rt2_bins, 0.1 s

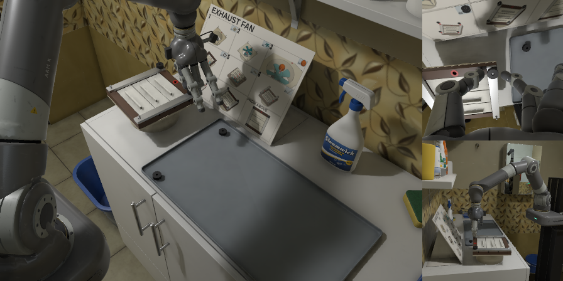R 667 181 127, -2 -6 -100, -33 -94 6, 35, tips 0 -30 176, 30 124 157, 0 28 178, -30 124 157. Camera 26 -464 809, 53 47 -71, 65 -76 -2

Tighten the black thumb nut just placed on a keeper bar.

0 128 128 128 128 128 143 198 128 128 128 128 128 128 128 128 128 128 128 128
